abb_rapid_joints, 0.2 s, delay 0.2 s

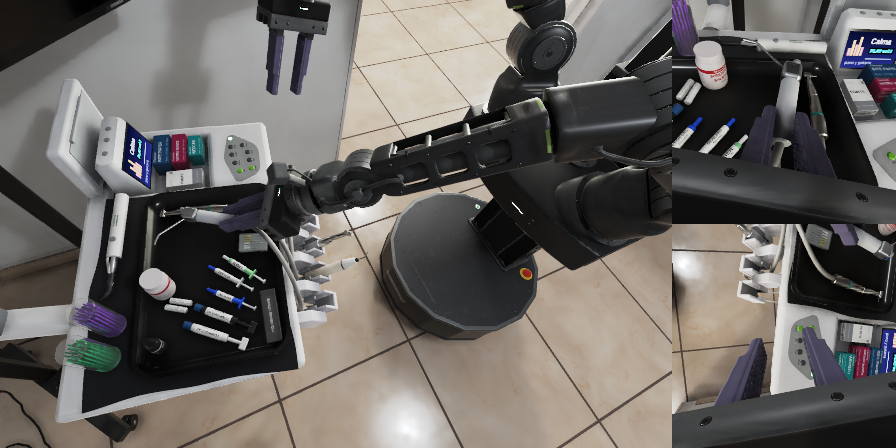R joints 29 24 31 80 -16 64 -101, 613 -266 954, 28 28 -92, 93 15 33, 40. L joints -27 58 -12 73 -34 2 21, 779 -92 845, 74 -35 -57, -46 -89 -4, 20. Torso joints 437. Camera 767 231 1364, -27 -41 -87, -91 40 10
T_ROB_R: MoveAbsJ [29.3,23.6,30.8,79.6,-16.2,63.8,-101.3], vmax, fine, tool0;
T_ROB_R: g_MoveTo 39.9;
T_ROB_L: MoveAbsJ [-27.4,58.3,-12.3,73.1,-34.1,1.6,21.5], vmax, fine, tool0;
T_ROB_L: g_MoveTo 20.0;
Set_torso [436.9];

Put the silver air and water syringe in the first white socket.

T_ROB_R: MoveAbsJ [19.1,29.2,29.8,76.5,-21.4,62.7,-91.2], vmax, fine, tool0;
T_ROB_L: MoveAbsJ [1.2,53.9,21.3,82.4,-54.5,-0.7,3.8], vmax, fine, tool0;
T_ROB_L: g_MoveTo 7.0;
